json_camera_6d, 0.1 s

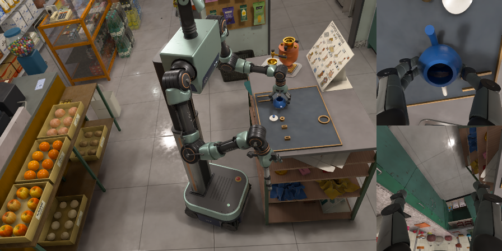R 371 207 1297, 44 70 55, 40 -71 58, 126, tips 0 -75 146, 12 74 147, -12 74 147. L 586 -152 1919, 19 68 71, -94 -10 34, 74, tips 0 47 146, 12 -44 147, -12 -44 147. Base. Camera 2268, -19 -68 -70
{"right": {"position": [0.371, 0.207, 1.297], "rotation": [-0.801, 0.034, 0.597, 0.402, -0.709, 0.579], "gripper": 0.126, "thumb": [0.000, -0.075, 0.146], "index": [0.012, 0.074, 0.147], "middle": [-0.012, 0.074, 0.147]}, "left": {"position": [0.586, -0.152, 1.919], "rotation": [-0.301, 0.726, -0.619, -0.935, -0.097, 0.341], "gripper": 0.074, "thumb": [0.000, 0.047, 0.146], "index": [0.012, -0.044, 0.147], "middle": [-0.012, -0.044, 0.147]}, "base": [0.000, 0.000, 0.000]}

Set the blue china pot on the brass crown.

{"right": {"position": [0.370, 0.207, 1.297], "rotation": [-0.801, 0.035, 0.597, 0.402, -0.708, 0.580], "gripper": 0.126, "thumb": [0.000, -0.075, 0.146], "index": [0.012, 0.074, 0.147], "middle": [-0.012, 0.074, 0.147]}, "left": {"position": [0.584, -0.162, 1.910], "rotation": [-0.293, 0.727, -0.621, -0.938, -0.092, 0.335], "gripper": 0.059, "thumb": [0.000, 0.033, 0.145], "index": [0.012, -0.032, 0.146], "middle": [-0.012, -0.032, 0.146]}, "base": [0.000, 0.000, 0.000]}
